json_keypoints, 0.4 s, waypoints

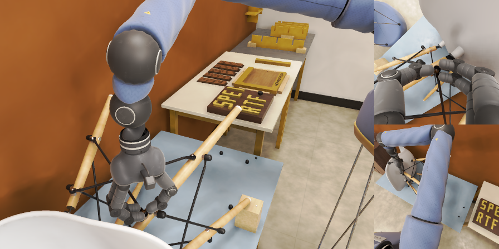R 755 56 375, -2 5 -100, 95 32 0, 8, tips 0 -16 159, 15 13 159, -15 15 160. Base. Camera 686 528 889, -5 -86 -51, -100 6 0
{"arm": {"points": [757.4, 50.2, 494.8, 741.6, 52.0, 375.0, 768.1, 60.9, 374.9], "thumb": [0.0, -16.3, 158.9], "index": [15.2, 13.1, 158.9], "middle": [-15.2, 15.2, 160.5]}, "base": [0.0, 0.0, 0.000]}

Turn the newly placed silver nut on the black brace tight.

{"arm": {"points": [755.5, 51.4, 495.9, 742.9, 41.5, 376.2, 755.5, 66.8, 376.1], "thumb": [0.0, -16.5, 159.0], "index": [15.2, 14.2, 159.6], "middle": [-15.2, 14.6, 160.1]}}
